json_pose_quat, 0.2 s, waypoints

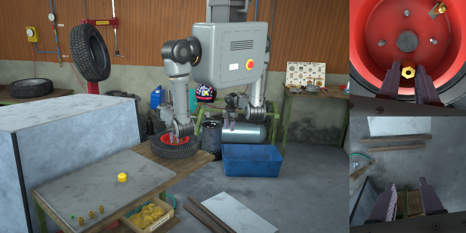R 299 -340 112, 1 0 -100, -98 -18 -1, 40. L 317 82 121, 0 0 -100, -67 -74 0, 28. Base. Camera -940 876 837, 79 -50 -35, -54 -84 -1
{"right": {"position": [0.299, -0.340, 0.112], "rotation": [0.001, -0.767, 0.642, -0.003], "gripper": 0.040}, "left": {"position": [0.317, 0.082, 0.121], "rotation": [0.001, 0.934, -0.358, -0.001], "gripper": 0.028}, "base": [0.000, 0.000, 0.000]}

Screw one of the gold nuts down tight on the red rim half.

{"left": {"position": [0.317, 0.082, 0.131], "rotation": [0.001, 0.944, -0.331, 0.000], "gripper": 0.034}}
